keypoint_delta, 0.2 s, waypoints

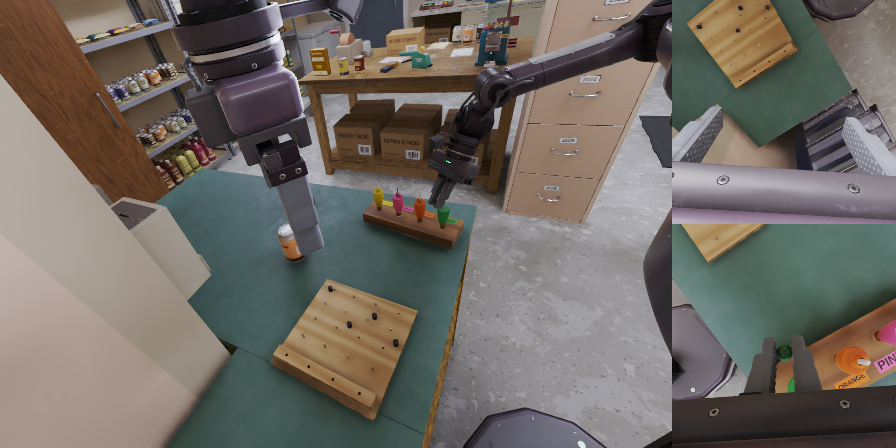R 178 506 635, -43 87 -25, -50 0 87, 13. L -74 164 235, 0 100 0, 39 0 -92, 110. Base. Camera 677, -11 64 76, 99 17 0

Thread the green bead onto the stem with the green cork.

R557485540488501518503501496 L500500499500500501502499502 B500500500
